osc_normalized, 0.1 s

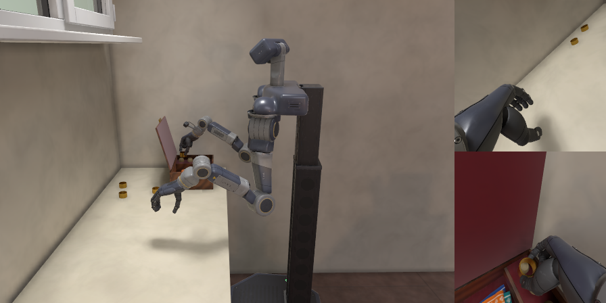R 559 -400 931, 25 24 -94, 69 -73 0, 22, tips 15 21 124, 16 71 125, 6 45 63, -10 43 56, -22 41 51. L 448 338 932, 18 -1 -98, -98 3 -18, 49, tips 15 -15 125, 21 -79 125, 4 -79 125, -13 -80 121, -28 -82 109. Base. Camera 69 1541 1542, 11 -95 -29, -99 -12 0

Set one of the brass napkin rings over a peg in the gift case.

[0.007, -0.001, 0.000, 0.000, 0.000, 0.000, 0.86, 0.000, 0.000, 0.000, 0.000, 0.000, 0.000, 0.000, 0.000, 0.000, 0.000, 0.000, 0.000, 0.000, 0.000, 0.000, 0.000, 0.000, 0.000, 0.000, 0.000, 0.000, -0.03, 0.000, 0.000, 0.000, 0.000, 0.000, 0.000, 0.000, 0.000, 0.000, 0.000, 0.000, 0.000, 0.000, 0.000, 0.000, 0.000, 0.000, 0.000]
